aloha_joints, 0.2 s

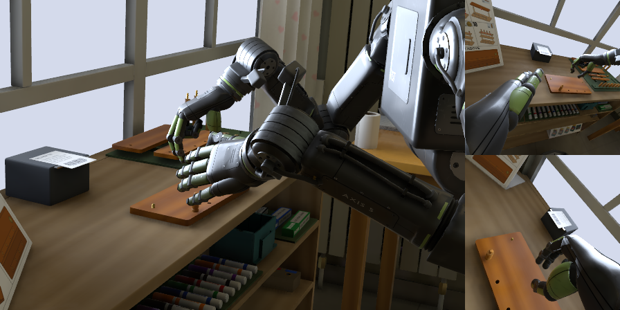R joints 23 29 -27 128 23 -94 32, 442 -147 92, 6 4 -100, 98 18 6, 26, tips 15 27 125, 24 67 125, 6 67 125, -10 40 66, -21 39 59. L joints -5 52 10 121 104 -70 20, 337 202 158, -34 -75 -57, -93 37 7, 30, tips 56 -104 75, 26 -144 96, 5 -154 102, -17 -144 97, -39 -121 88. Torso joints 384. Base. Camera 372 1247 469, 0 -97 -26, -100 -1 6
[-0.096, 0.915, 0.178, 2.118, 1.807, -1.228, 0.352, 0.31, 0.056, -0.104, 0.075, 0.026, -0.144, 0.096, 0.005, -0.154, 0.102, -0.017, -0.144, 0.097, -0.039, -0.121, 0.088, 0.408, 0.503, -0.470, 2.237, 0.401, -1.637, 0.560, 0.27, 0.015, 0.027, 0.125, 0.024, 0.067, 0.125, 0.006, 0.067, 0.125, -0.010, 0.040, 0.066, -0.021, 0.039, 0.059, 0.384, 0.000, 0.000, 0.000]

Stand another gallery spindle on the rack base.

[-0.096, 0.915, 0.179, 2.117, 1.808, -1.229, 0.352, 0.31, 0.056, -0.104, 0.075, 0.026, -0.143, 0.097, 0.005, -0.154, 0.102, -0.017, -0.144, 0.097, -0.040, -0.123, 0.085, 0.324, 0.655, -0.307, 2.265, 0.592, -1.550, 0.459, 0.27, 0.015, 0.026, 0.125, 0.024, 0.067, 0.124, 0.006, 0.067, 0.125, -0.010, 0.041, 0.066, -0.021, 0.039, 0.058, 0.384, 0.000, 0.000, 0.000]
